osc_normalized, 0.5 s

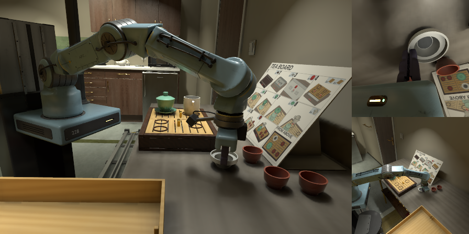R 759 -71 857, 0 0 -100, -20 98 0, 2. Base. Camera 855 -548 1098, -42 86 -28, 89 45 3

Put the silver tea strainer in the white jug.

[-0.005, 0.007, 0.118, 0.000, 0.000, 0.000, 1.00, 0.000, 0.000, 0.000]
